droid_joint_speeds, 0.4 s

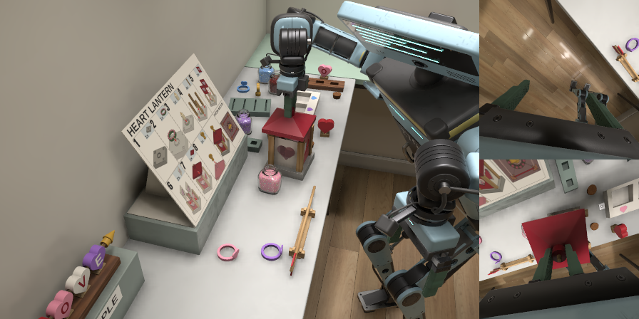R joints 143 42 -84 113 -69 101 -69, 441 -171 222, 0 0 -100, -60 -80 0, 25. L joints 21 115 31 105 119 -99 26, 419 436 268, 0 0 -100, 0 -100 0, 110. Torso joints 313. Base. Camera 803 856 889, -16 -77 -61, -97 22 -3

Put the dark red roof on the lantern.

[-0.04, 0.20, 0.01, 0.21, -0.02, -0.02, 0.00, 0.99, 0.00, 0.00, 0.00, 0.00, 0.00, 0.00, 0.00, 0.00, 0.000, 0.000, 0.000, 0.000]
